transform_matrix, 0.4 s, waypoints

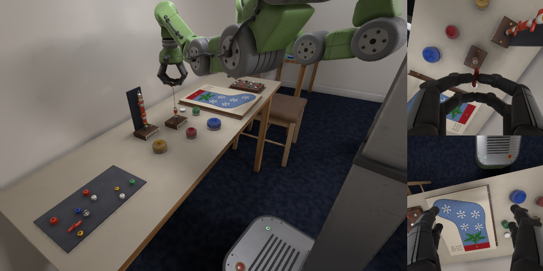R 451 -248 206, 0 0 -100, 0 100 0, 126, tips 18 -74 147, 18 74 147, -18 74 147, -18 -74 147. L 613 17 182, 0 0 -100, 82 57 0, 5, tips 18 10 130, 18 -11 130, -18 -6 129, -18 6 129. Base. Camera -62 567 495, 57 -61 -55, -74 -67 -2
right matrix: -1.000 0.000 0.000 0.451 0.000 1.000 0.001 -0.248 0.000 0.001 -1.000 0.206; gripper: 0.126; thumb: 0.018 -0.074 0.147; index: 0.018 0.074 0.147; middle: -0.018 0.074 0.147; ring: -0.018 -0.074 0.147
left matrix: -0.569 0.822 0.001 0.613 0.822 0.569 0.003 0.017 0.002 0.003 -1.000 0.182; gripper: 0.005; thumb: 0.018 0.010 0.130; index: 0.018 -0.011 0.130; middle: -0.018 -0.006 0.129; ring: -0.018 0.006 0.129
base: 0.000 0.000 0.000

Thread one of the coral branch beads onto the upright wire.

right matrix: -1.000 0.000 0.000 0.451 0.000 1.000 0.000 -0.248 0.000 0.000 -1.000 0.206
left matrix: -0.571 0.821 0.002 0.613 0.821 0.571 0.004 0.018 0.002 0.004 -1.000 0.173; gripper: 0.000; thumb: 0.018 0.004 0.127; index: 0.018 0.001 0.122; middle: -0.018 0.003 0.124; ring: -0.018 -0.003 0.124
